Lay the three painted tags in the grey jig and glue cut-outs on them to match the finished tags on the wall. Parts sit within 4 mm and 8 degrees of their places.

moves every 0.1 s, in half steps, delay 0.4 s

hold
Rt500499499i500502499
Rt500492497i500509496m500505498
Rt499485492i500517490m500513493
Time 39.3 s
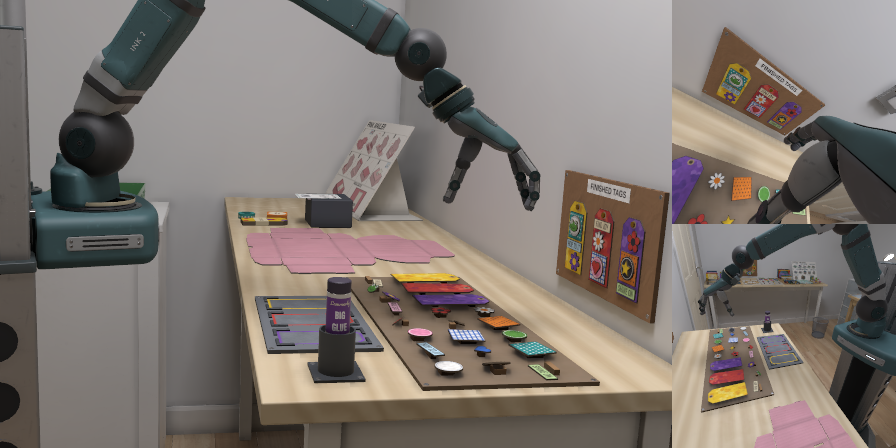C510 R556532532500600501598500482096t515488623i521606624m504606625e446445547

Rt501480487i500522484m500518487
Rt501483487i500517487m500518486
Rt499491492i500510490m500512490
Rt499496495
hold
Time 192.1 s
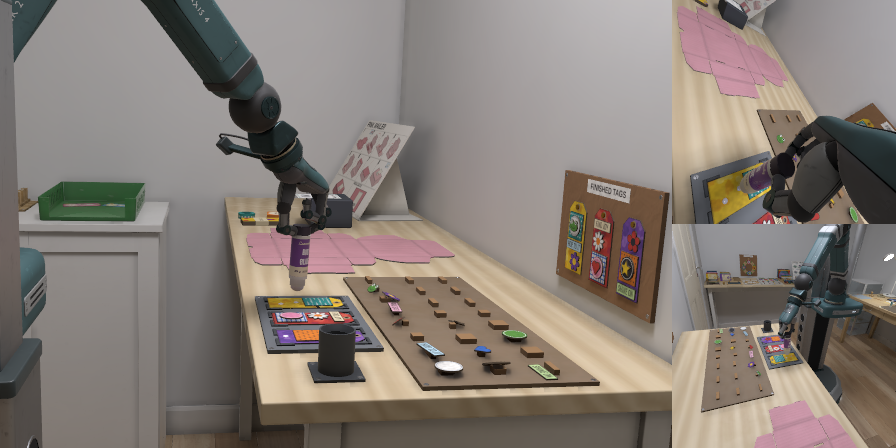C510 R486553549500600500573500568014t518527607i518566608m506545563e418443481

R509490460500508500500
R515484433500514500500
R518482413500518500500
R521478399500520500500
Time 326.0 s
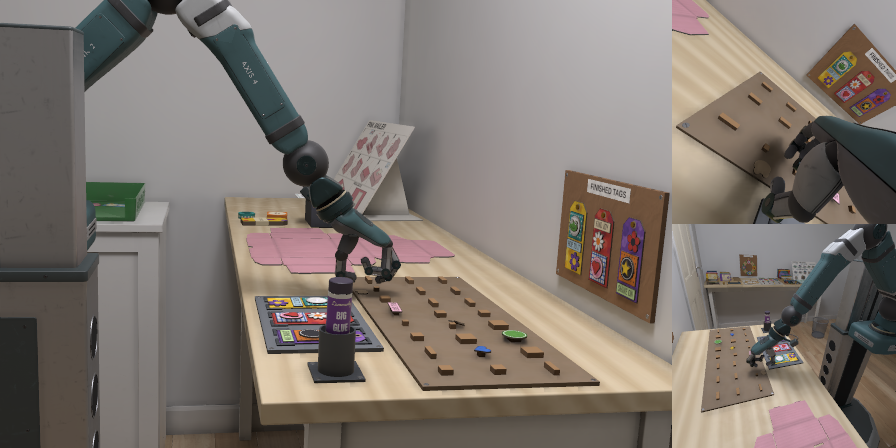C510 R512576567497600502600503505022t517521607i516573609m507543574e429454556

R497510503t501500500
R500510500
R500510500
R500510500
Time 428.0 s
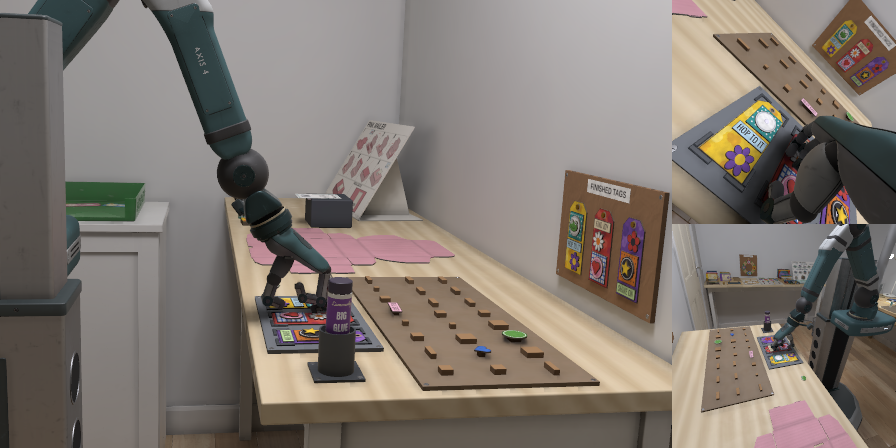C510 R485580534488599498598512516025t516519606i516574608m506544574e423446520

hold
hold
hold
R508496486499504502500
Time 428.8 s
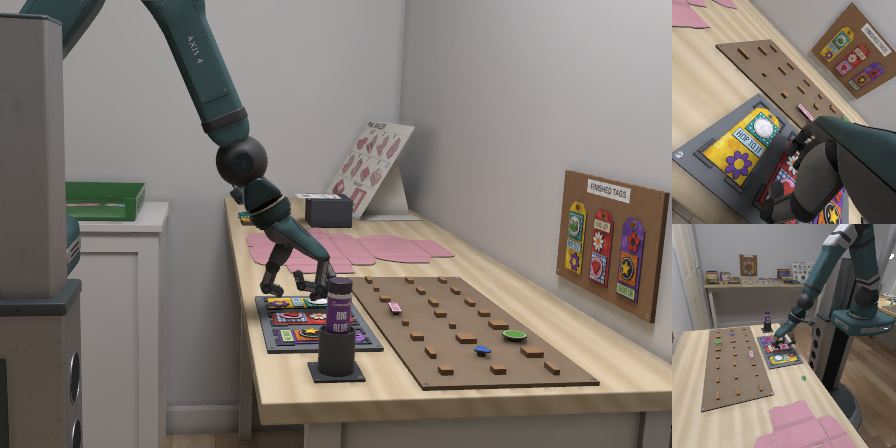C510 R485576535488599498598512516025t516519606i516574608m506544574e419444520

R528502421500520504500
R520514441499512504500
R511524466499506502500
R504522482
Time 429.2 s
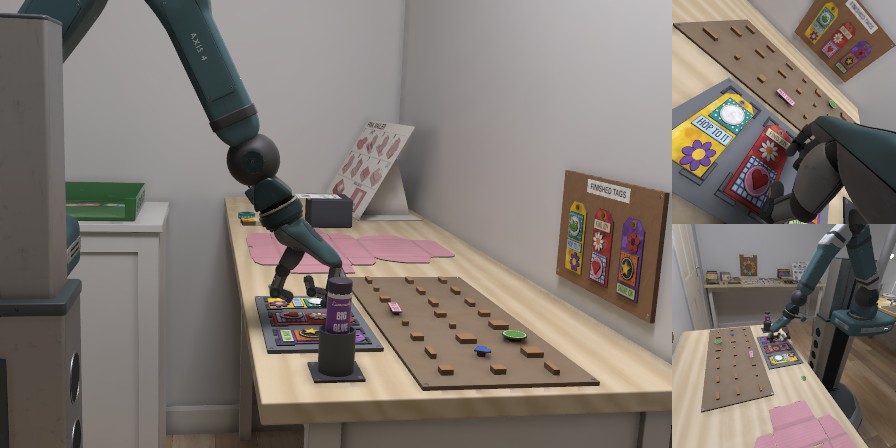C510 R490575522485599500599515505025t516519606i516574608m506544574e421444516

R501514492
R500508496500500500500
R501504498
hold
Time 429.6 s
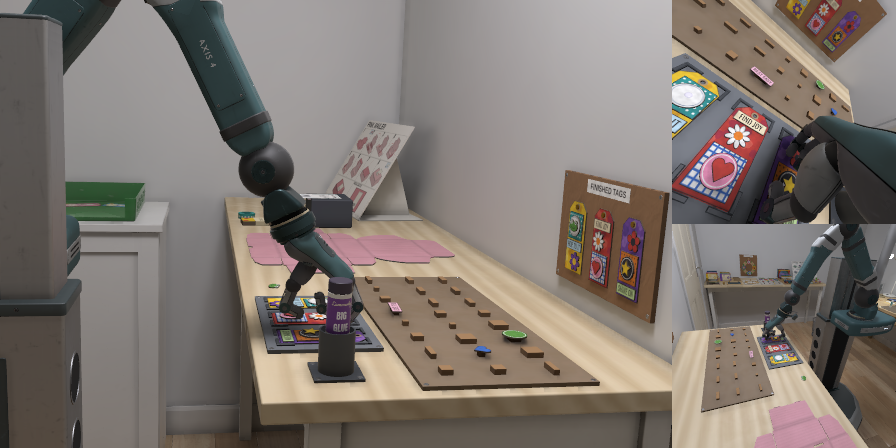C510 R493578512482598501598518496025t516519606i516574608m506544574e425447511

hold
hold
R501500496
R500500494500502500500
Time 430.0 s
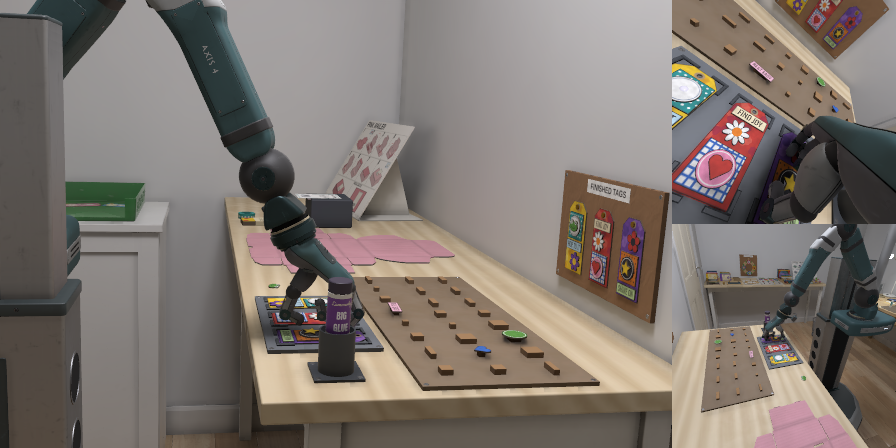C510 R493580511482598501598518496025t516519606i516574608m506544574e427448510

hold
hold
hold
R499498502
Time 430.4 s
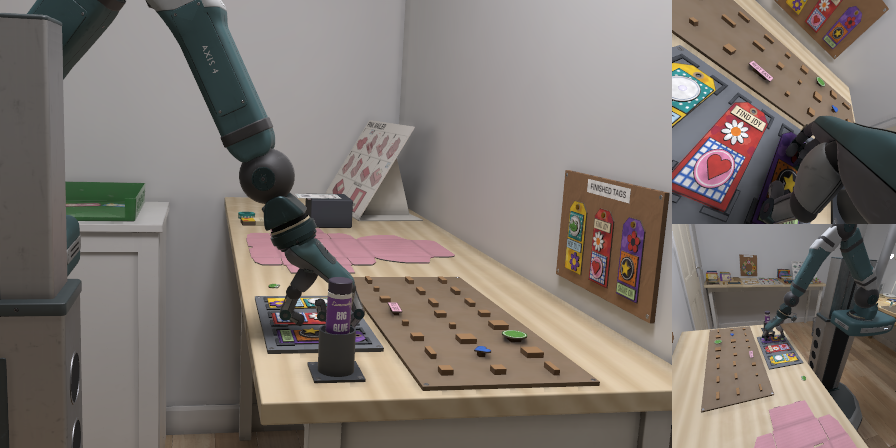C510 R493580511482598501598518496025t516519606i516574608m506544574e427448510

R499496504
R499492504
R499486504500498500500
R497480503
R496478505
R499486504
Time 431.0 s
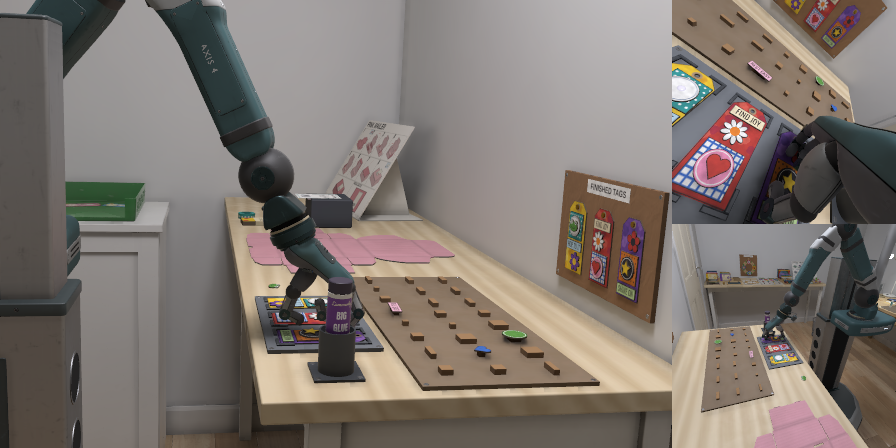C510 R493580511482598501598518495025t516519606i516574608m506544574e427448510

hold
R500500500
hold
R497500503
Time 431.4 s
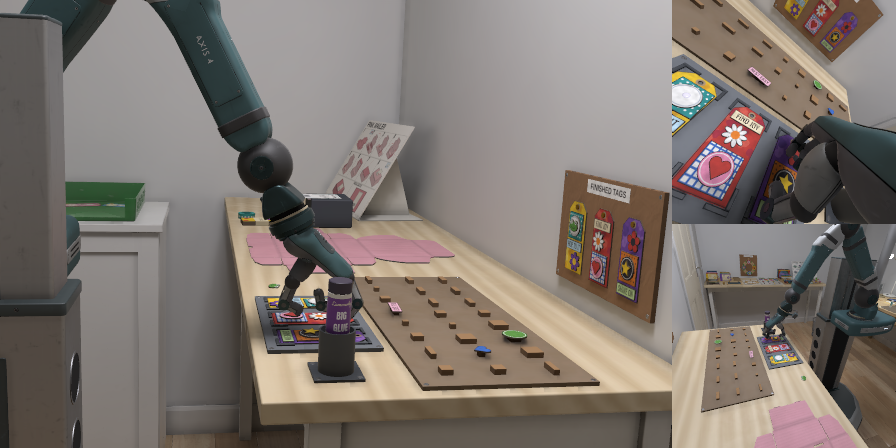C510 R493576511482598501598518496025t516519606i516574608m506544574e424446511

R485498511499496497500
R468496522500494496500
R447494538500490494500
R436500544500488494500
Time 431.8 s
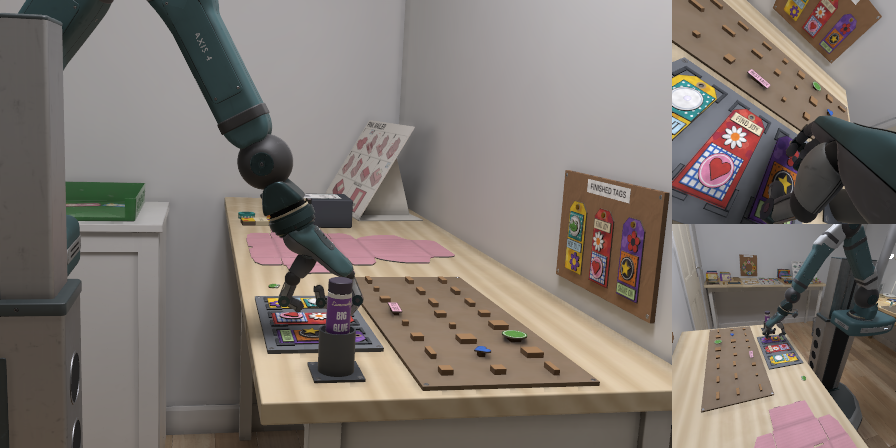C510 R493575512482598501598518496025t516519606i516574608m506544574e423445511

R448512536500490496500
R469522525501494498500
R486522514
R495516507
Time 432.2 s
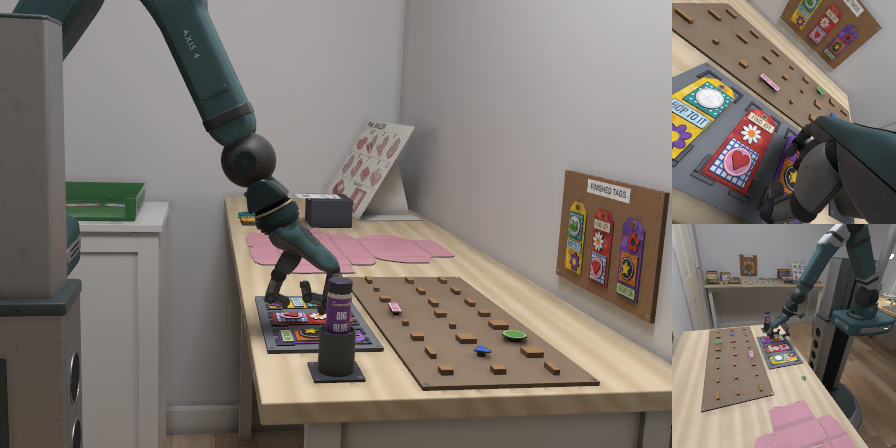C510 R486574516485599500599515500025t516519606i516574608m506544574e419443513

R499508504
R499504502
hold
hold
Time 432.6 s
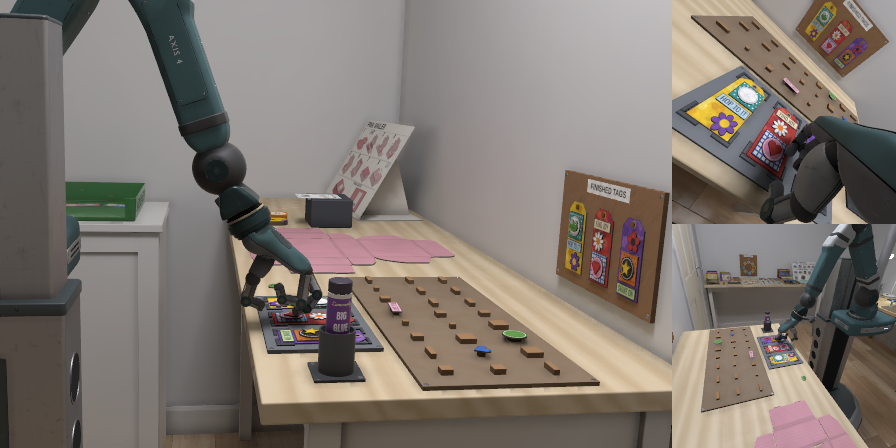C510 R478578522488599499599512506025t516519606i516574608m506544574e418443515

R499502502500498500500
R500504504
hold
hold
hold
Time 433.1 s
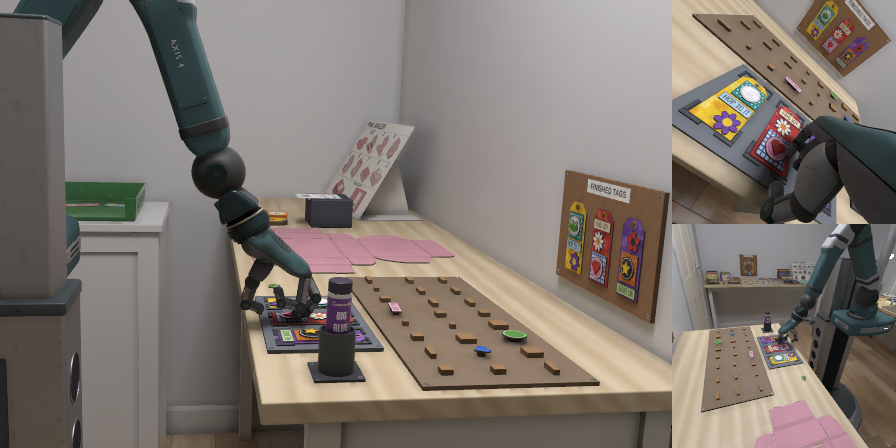C510 R478579522488599499599512506025t516519606i516574607m506544574e419443515

hold
hold
hold
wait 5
Ri500501501
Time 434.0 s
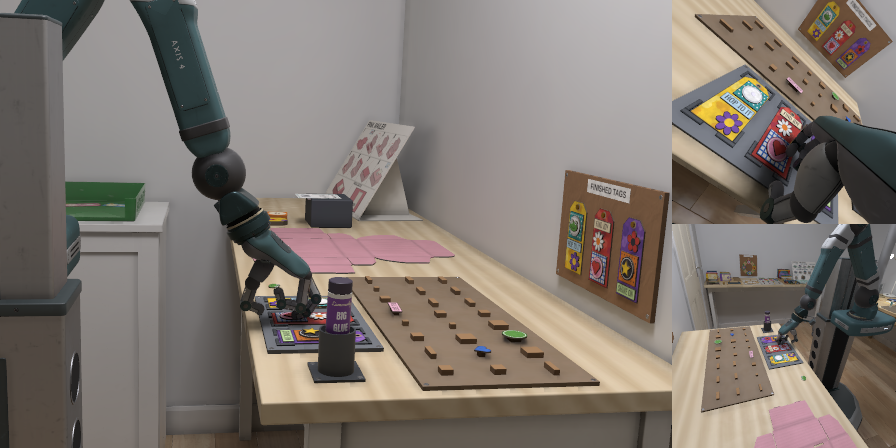C510 R478580523488599499599512506025t516519606i516574607m506544574e420443515

hold
R499500502
hold
hold
Ri500501500
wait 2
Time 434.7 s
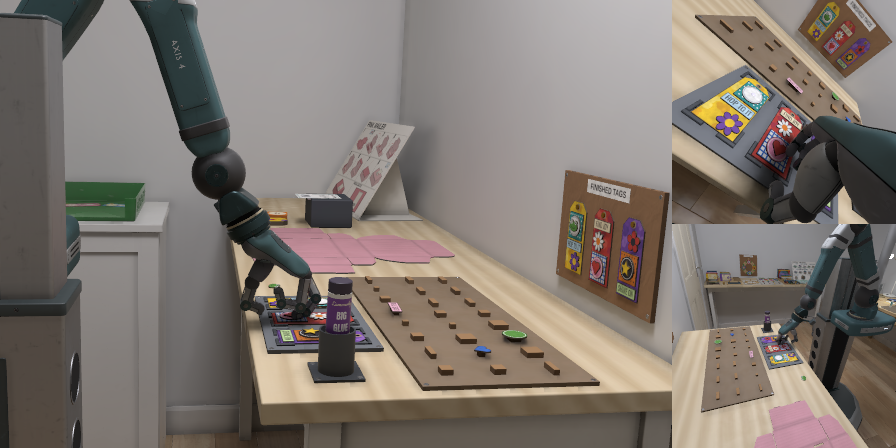C510 R478579523488599499599512506025t516519606i516574608m506544574e420443515

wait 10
Ri499500500
hold
hold
hold
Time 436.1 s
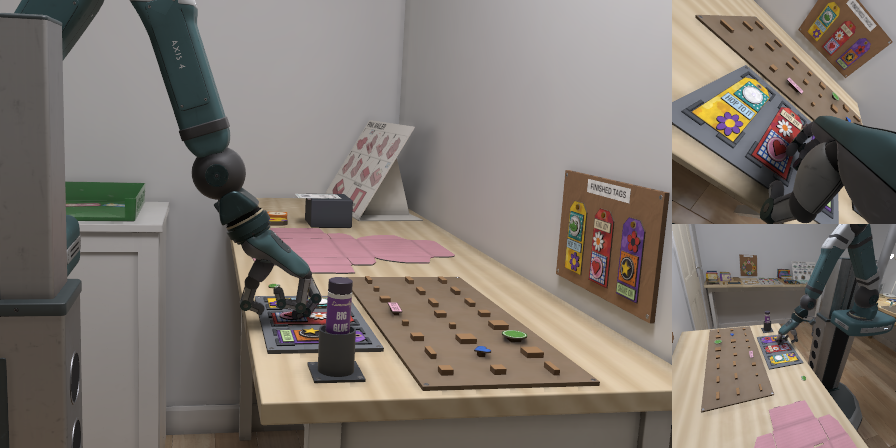C510 R478579523488599499599512506025t516519606i516575608m506544574e420443515

hold
hold
hold
hold
Ri500499500
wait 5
Ri500501500
hold
hold
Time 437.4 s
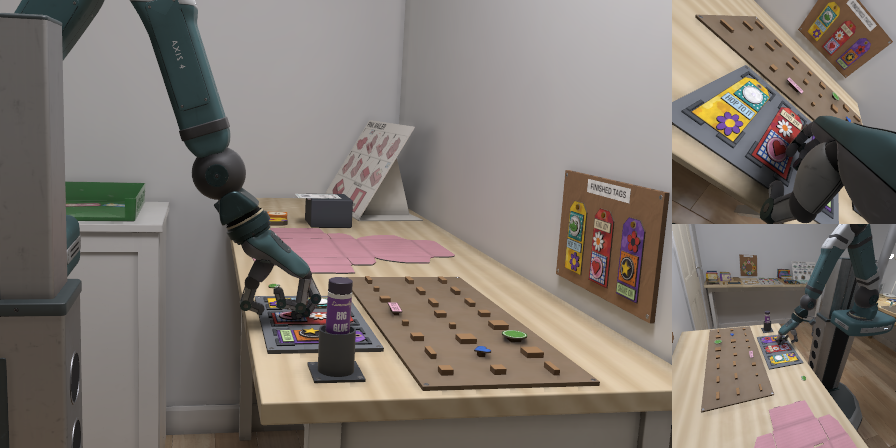C510 R478579523488599499599512506024t516519606i516574607m506544574e420443515

hold
Ri499500501
hold
hold
hold
hold
hold
hold
hold
Ri500501500
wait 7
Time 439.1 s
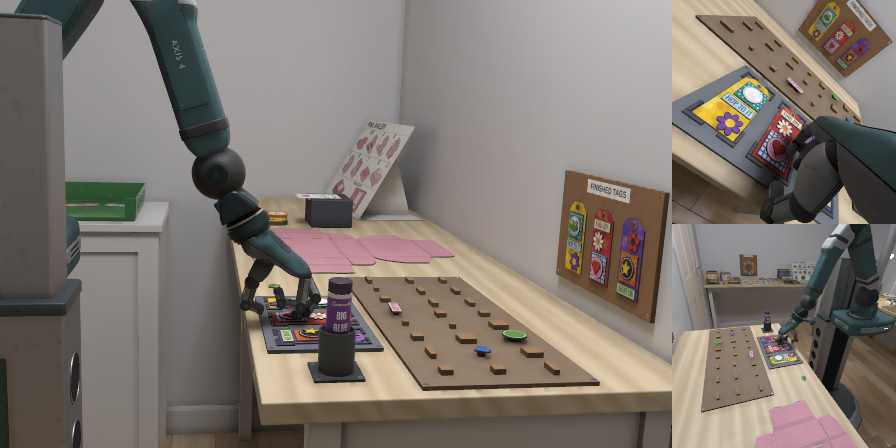C510 R478579523488599499599512506025t516519606i516574608m506544574e420443515

hold
hold
R501498498
R500494496
R500492496500502500500
R501494496
R501498498
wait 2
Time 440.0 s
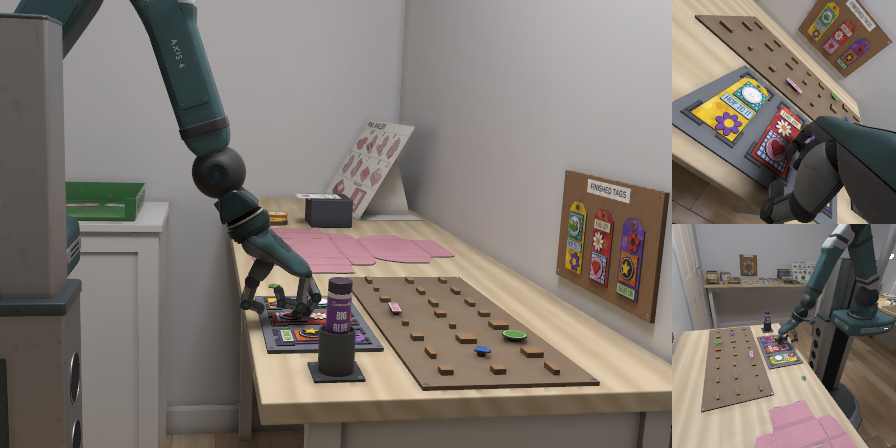C510 R478579522488599499599512506025t516519606i516575608m506544574e419443515

R501484503
R502472507500498500500
R509472522500494500500
R519480541500488500500
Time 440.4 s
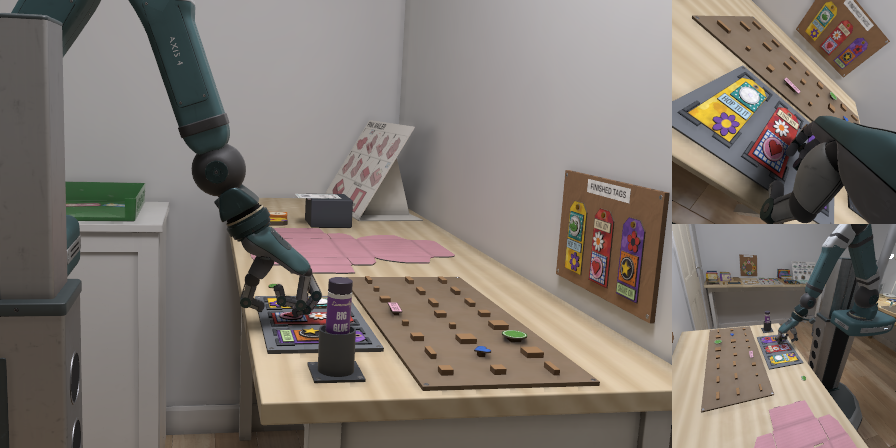C510 R478578522488599499599512506025t516519606i516575608m506544574e418443515

R526490557500484500500
R527498564500484500500
R524500556500488500500
R517500541501492498500
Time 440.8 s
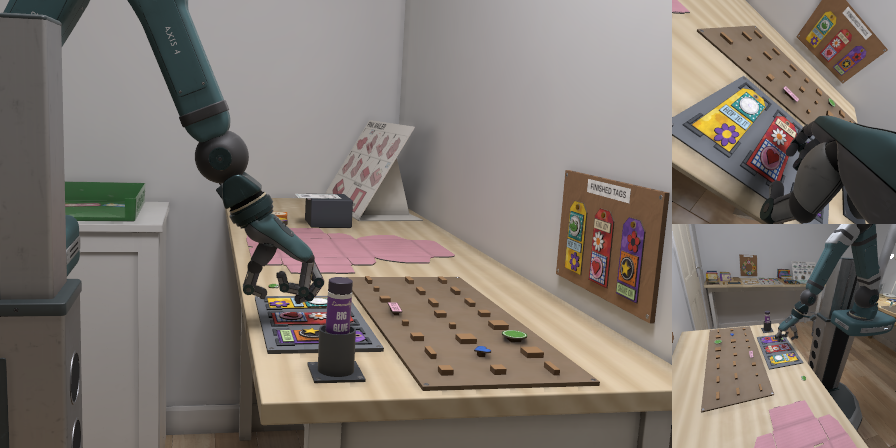C510 R479573525488599499599512509025t516519606i516575608m506544574e415441515

R507500522501496498500
R501500509
hold
hold
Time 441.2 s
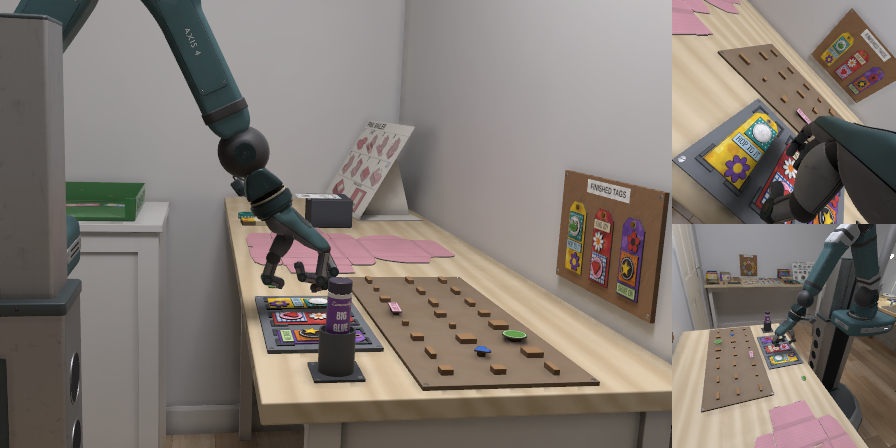C510 R485573537488599497597513519025t516519606i516575608m506544574e417442520

R503500486500504500500t499495503i499506503
R508500467499510502500t499492506i499507505
R515500444499514502500
R519500426499518502500
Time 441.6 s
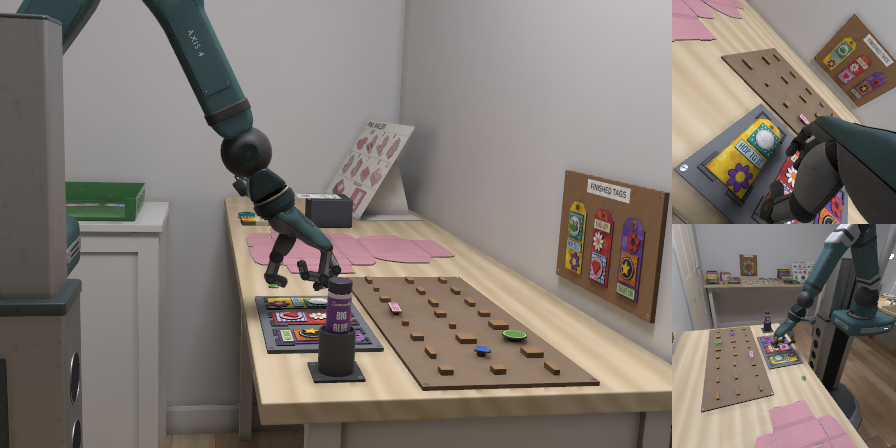C510 R486573539488599498597512520025t516519606i516575608m506544574e418443521

R522498412500522500500i500501501
R523500406500524500500
R519502409499522502500
R517506421499518502500
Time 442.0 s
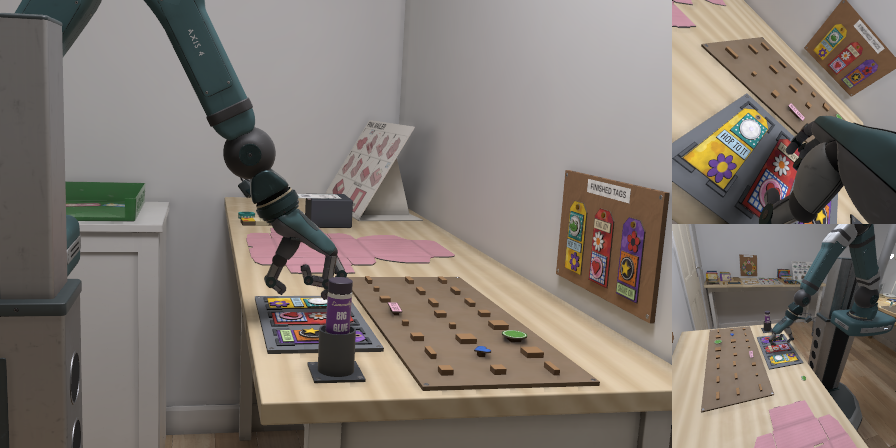C510 R488573530487599498598513512036t515512612i515582613m506544574e418443518

R512516445500512500500
R508526469500506500500
R504524484
R500516494
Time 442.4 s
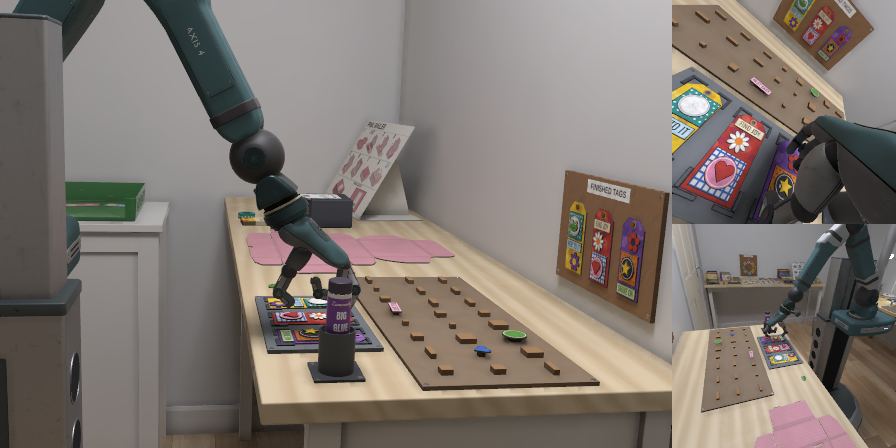C510 R492573512486599501599514496037t515511612i515583613m506544574e420444512

R499510497
R498506499
R495506509500498500500
R490504515500496500500
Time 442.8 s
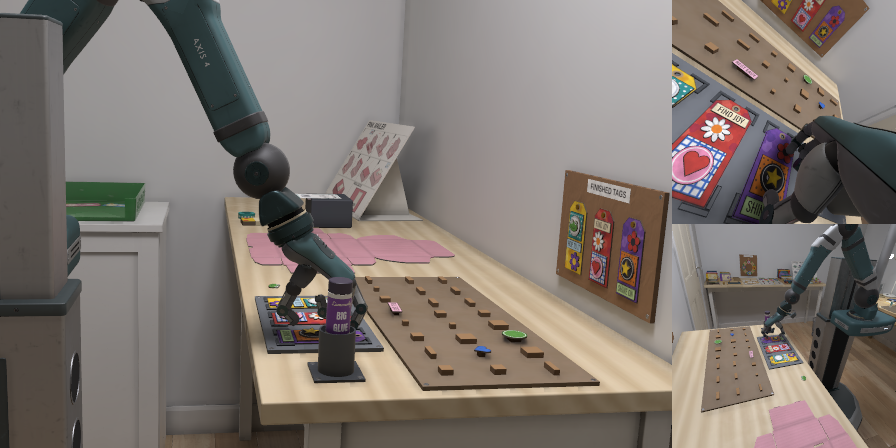C510 R494578506486599501599514491037t515511612i515583613m506544574e425447508

R488504521499496502500
R491504524499494502500
R495504526499494502500
R494504528499494502500
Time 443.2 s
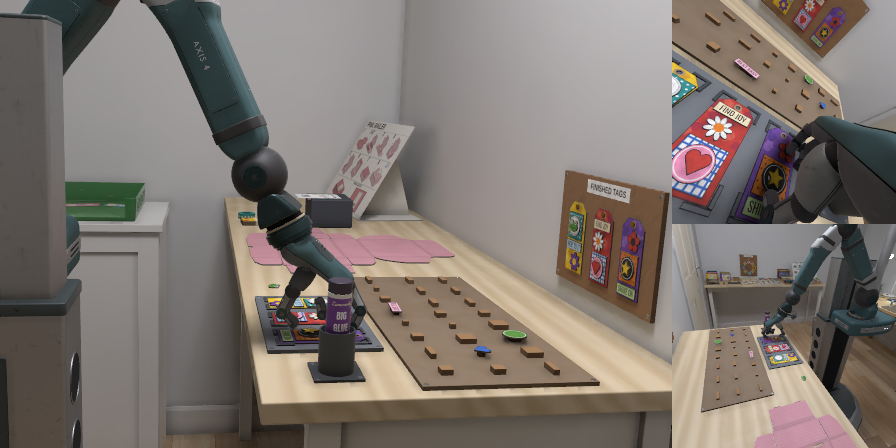C510 R494578507487599501599513492036t515511612i515582613m506544574e426447509

R494502528500494500500i500500501
R494502528500494500500
R496502526499494502500
R495502524501494503500
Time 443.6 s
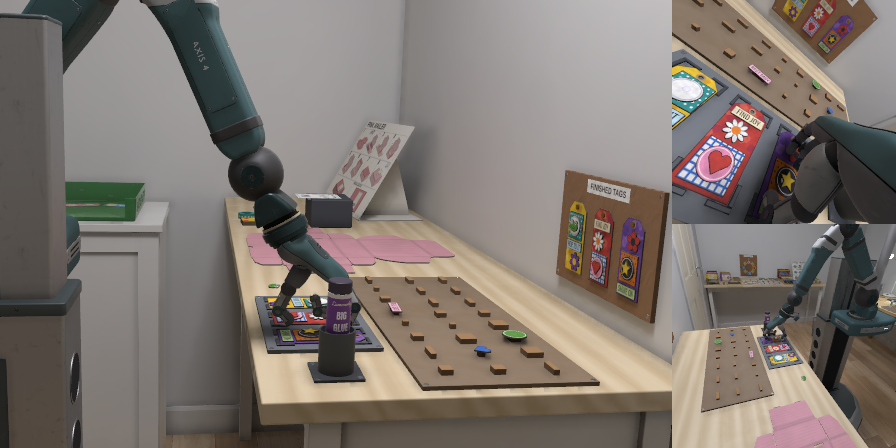C510 R492579511487599500599513496037t515511612i515582613m506544574e425447510

R496498516
R499492508i500501500
R501486503500500500500
R500484500
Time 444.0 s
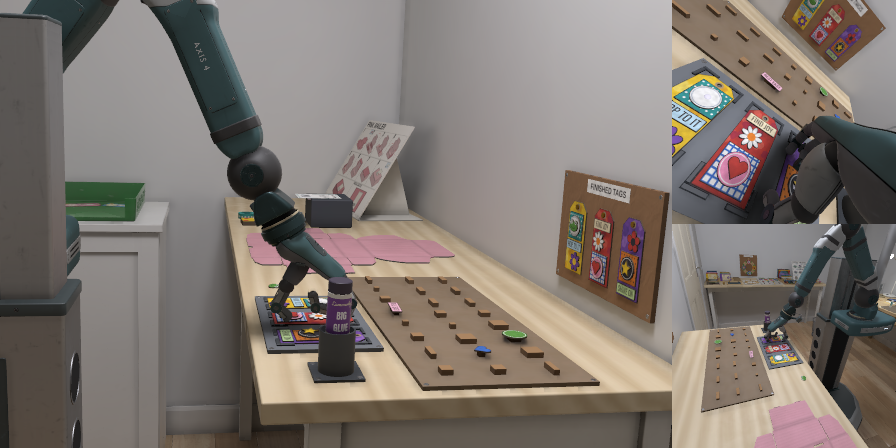C510 R491579516486599500599514501036t515511612i515582614m506544574e425446512

R500480500
R500476500i500499500
R500482500
hold
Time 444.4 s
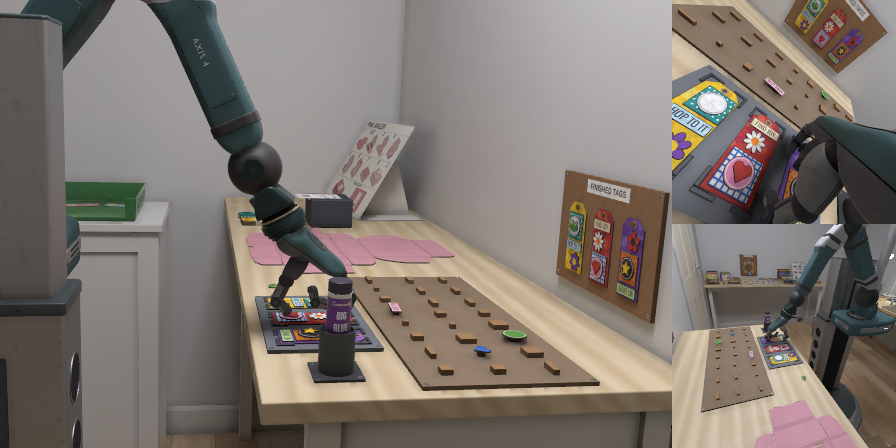C510 R491577518486599500599514501037t515511612i515583614m506544574e423446513

hold
hold
R492500516501496498500t501505495i501496494
R483500534500492496500
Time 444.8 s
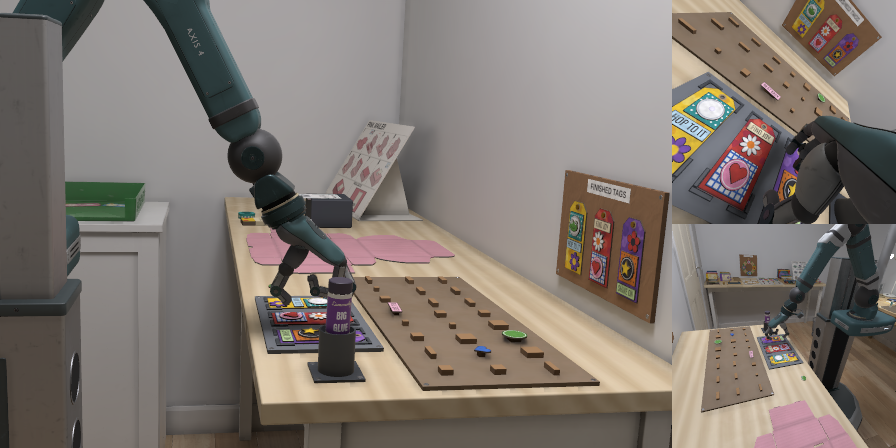C510 R491573518486599500599514501036t515511612i515582614m506544574e420444513

R471500555500486496500t501504495i501496495
R462500571500480494500t500503498i500496499
R460504577500480494500t500501499i500499499
R463510569502482494500t500504499i500497499m500500497
R475524548501488496500t500501500i500499500m500500501
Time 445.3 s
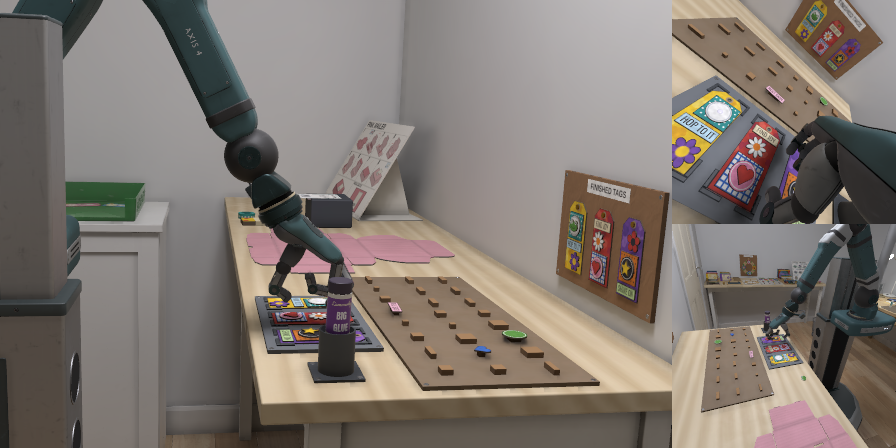C510 R489573521488599499599512504031t516515609i516578609m506544574e419443514

R488532525501494498500t500503500i500497500m500500499
R496522511t500501500i500500501m500500502
R498508506
Rt500499500i500501500
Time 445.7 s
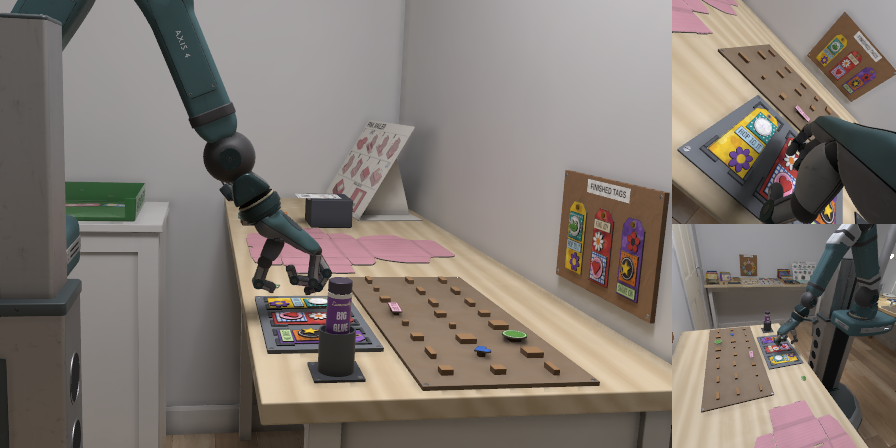C510 R481574536492600498598508519027t516518607i516576607m506544573e416442520

R499500502500500500500t500499500
hold
R500506500
R500512500
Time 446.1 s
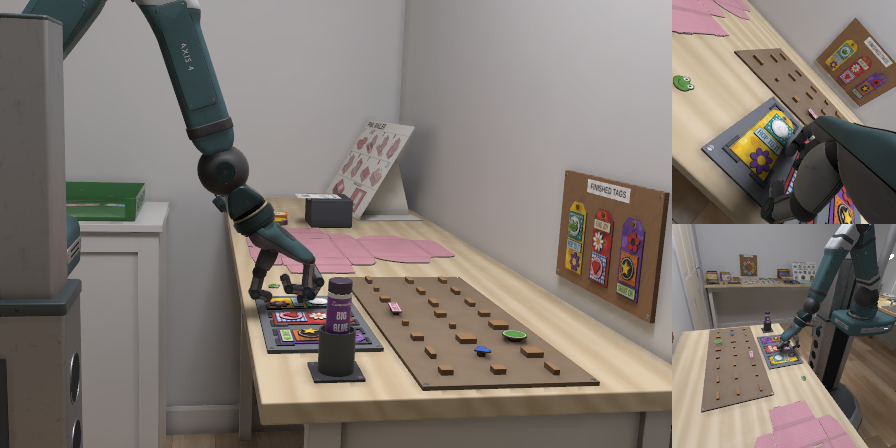C510 R480578539493600499597507522024t516520606i516574608m506543574e420444522

R500512500
R499508502
R499502508500498500500
R499500515500496500500
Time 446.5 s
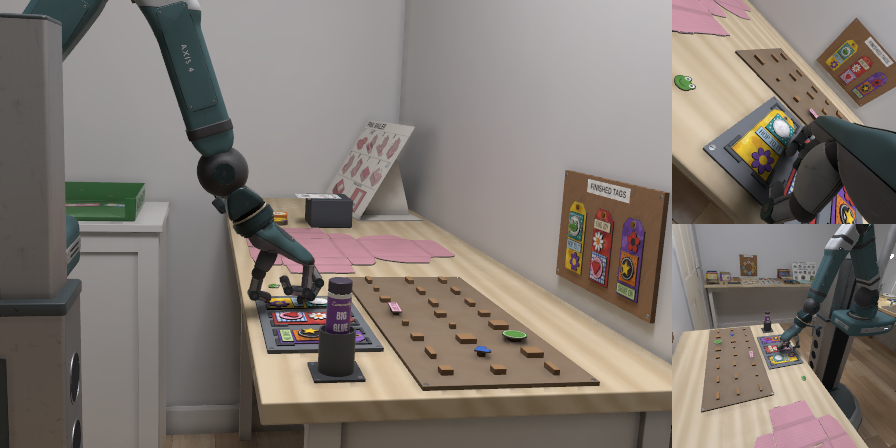C510 R480579539493600499597507522025t516519606i516575608m506543574e420444522

R497500518500494500500
R497500520500494500500
R497500520500494500500
R497500520500494500500
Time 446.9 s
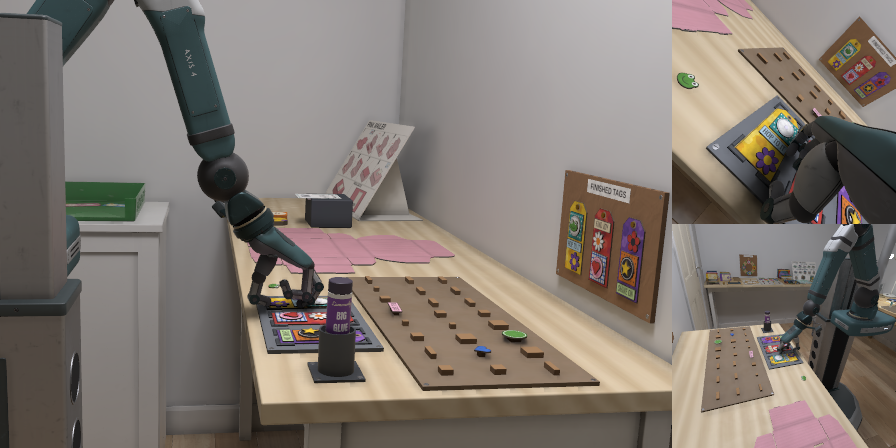C510 R479581540493600499597507523025t516519606i516575608m506543574e422445523

R495500519500496500500
R495500519500496500500
R497500520500494500500
R497500518
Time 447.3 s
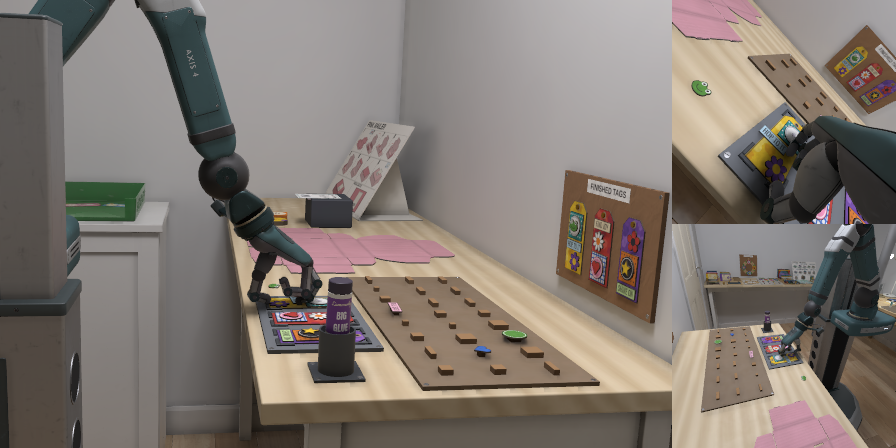C510 R479581544493600498596507527025t516519606i516575607m506543574e421445524

R498496510
R499490502
R500484500
R500478500
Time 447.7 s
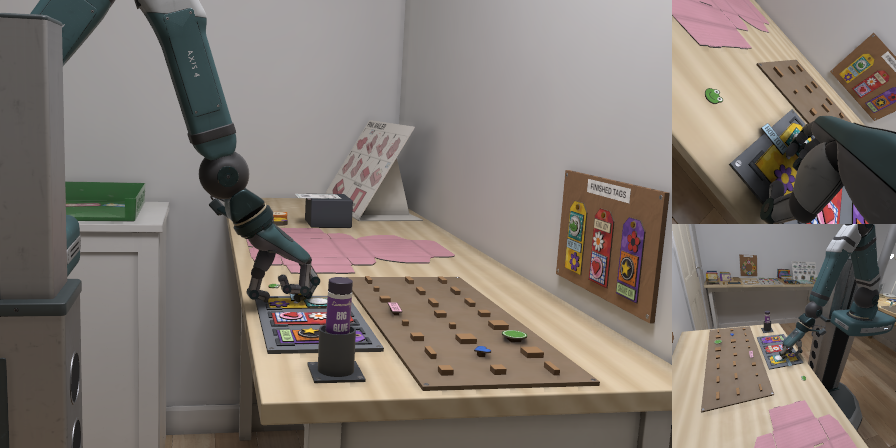C510 R478581548493600498595507531025t516519606i516575607m506543574e421445526

R500474500
R500476500
R498486499
hold
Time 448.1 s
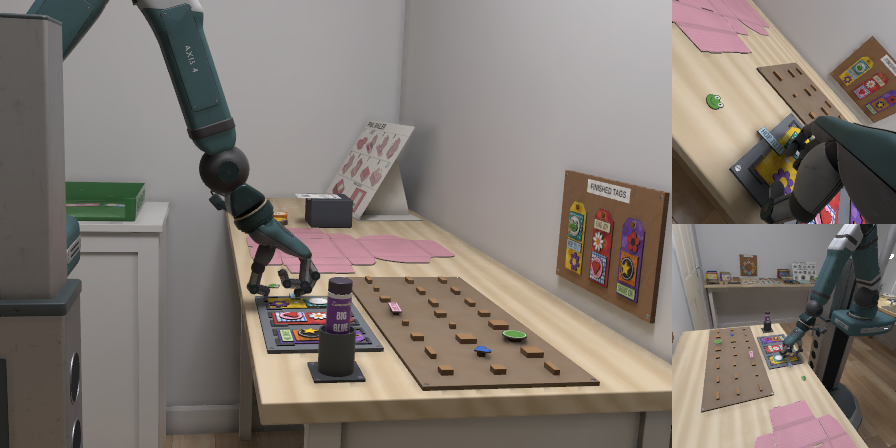C510 R478578549493600498595507531025t516519606i516575607m506543574e419444526

hold
hold
R498500482500504500500
R493498461499510502500
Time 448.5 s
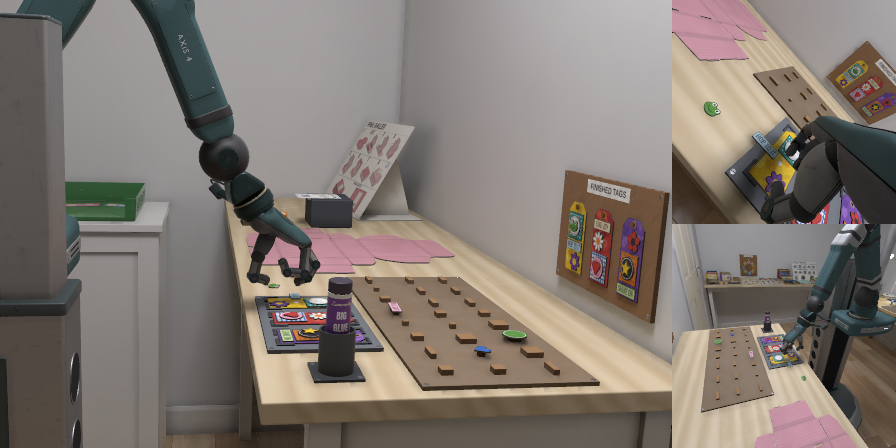C510 R478574549493600498595507531025t516519606i516575607m506543574e415442525

R490500441499516502500
R490504430499518502500
R493520446499512502500
R498534471499506502500
R500530487
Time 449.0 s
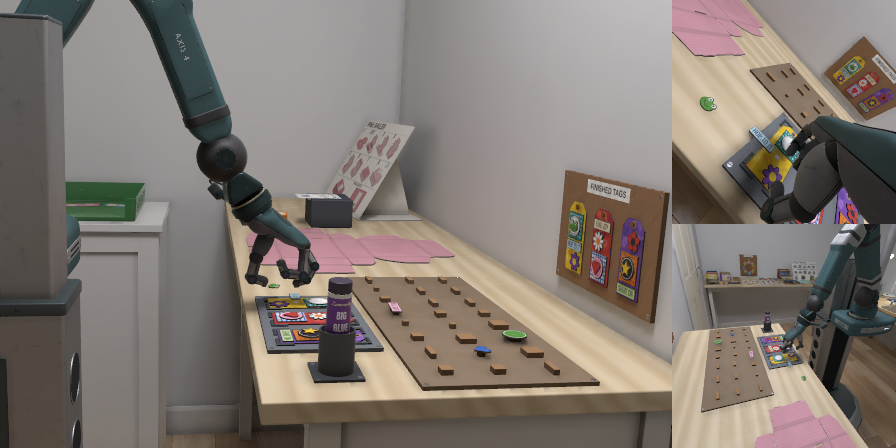C510 R477574545493600498596508527025t516519606i516575607m506543574e414441523

R500518494
R499508497
R501504498501500498500
hold
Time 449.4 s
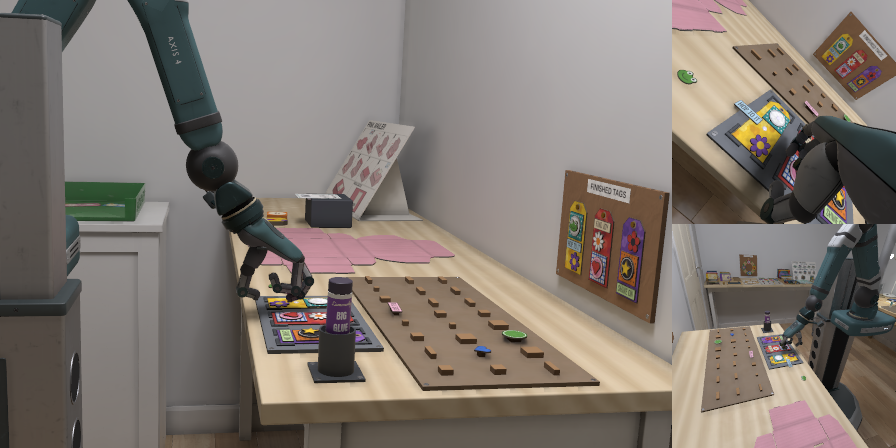C510 R475578535491600499598509518025t516519606i516575607m506543574e417442520

R499502497500500500500
hold
R500500500
hold
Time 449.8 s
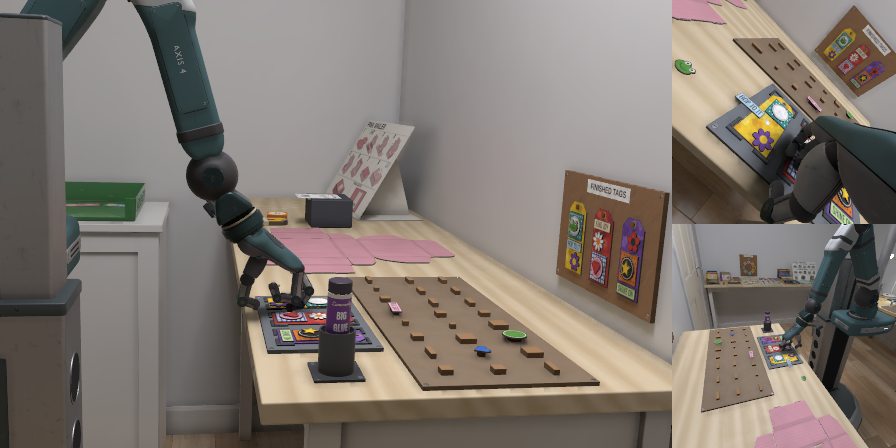C510 R476581534492600498598509518025t516519606i516575607m506543574e420444520

R501500498
R501500496500502500500
hold
R499500497
R499500497
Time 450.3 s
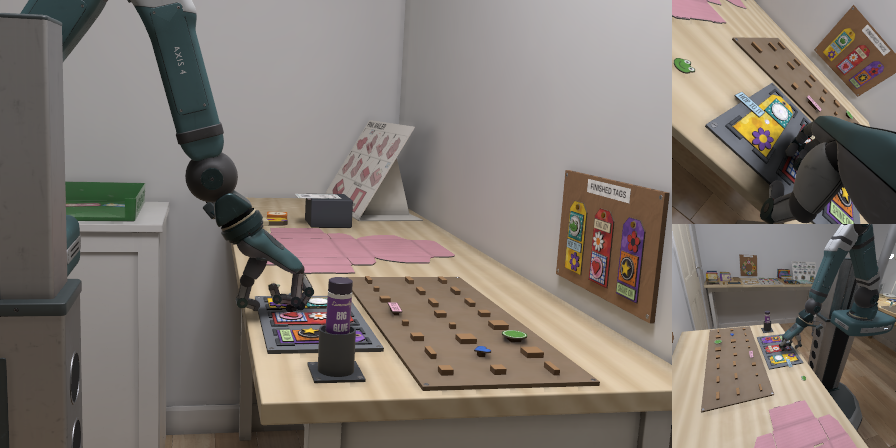C510 R476581534492600498598509518025t516519606i516574607m506543574e420444520

hold
hold
R501498503
R500494504
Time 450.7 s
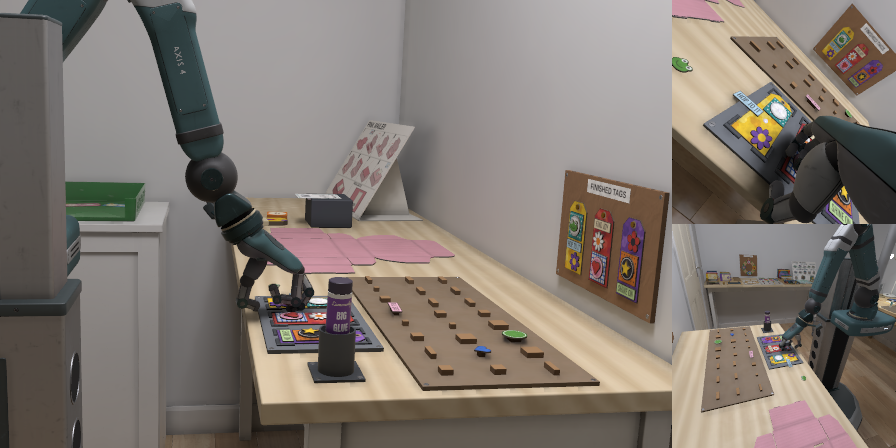C510 R476581533492600498598509517025t516519606i517574607m506543574e420444520

R499490504500498500500
R499486504
R500480506
R499476508500498500500
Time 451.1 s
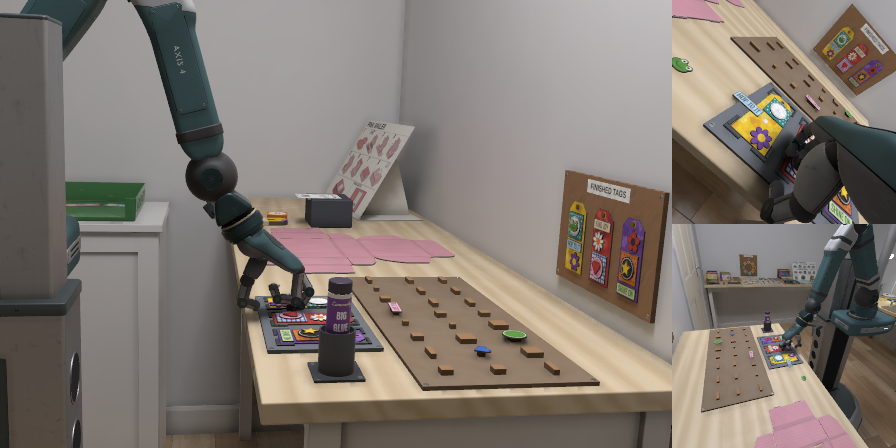C510 R476581533492600499598509517025t516519606i517574607m506543574e420444520

R498484506
R499494504
hold
hold
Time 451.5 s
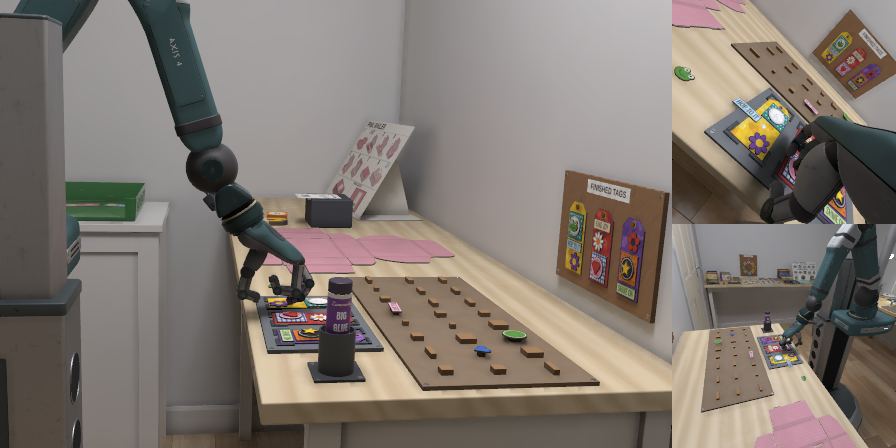C510 R476577534492600498598509518025t516519606i516575607m506543574e417442520

R508498490499502502500
R518498481499506502500
R533498470499510504500
R543498459500514504500
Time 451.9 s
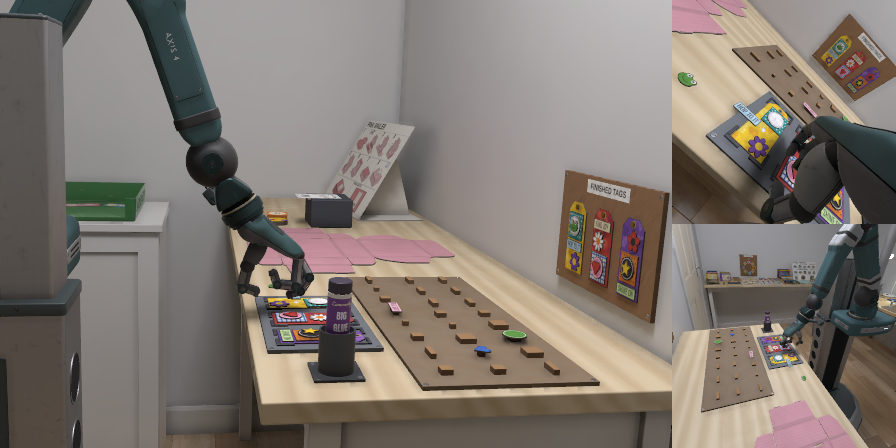C510 R475575535492600498598509519025t516519606i516575607m506543574e415441520

R545500455500514504500
R542504456499512504500
R530512466499508504500
R516520480
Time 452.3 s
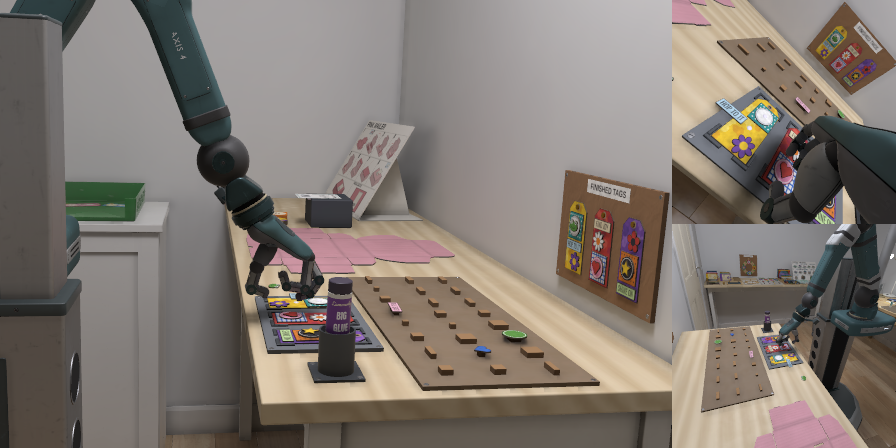C510 R480575530489599498599511513025t516519606i516575607m506543574e416442518

R507514492
hold
hold
hold
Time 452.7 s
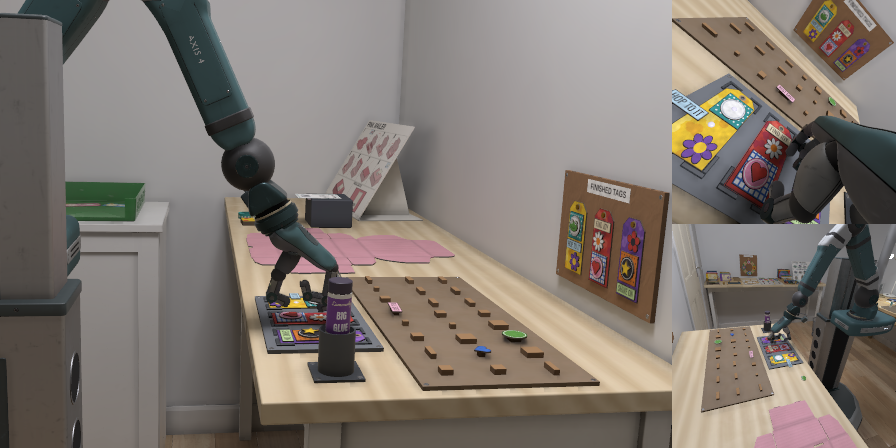C510 R488577523486599499599514505025t516519606i516575607m506543574e421444515

R503506499
R504510500
R502510501
R499508502
R497504507
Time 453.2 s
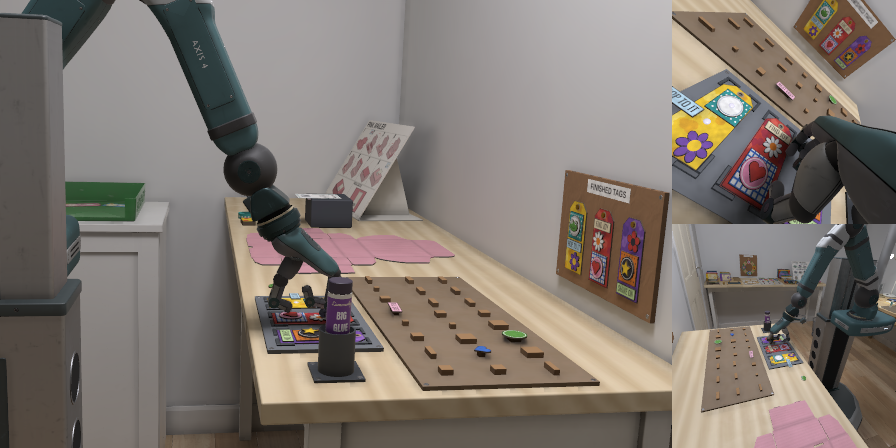C510 R488578522486599499599514505025t516519606i516575607m506543574e423445515

R494502515500496500500
R490500520500494500500
R491500518
R496500511500498500500
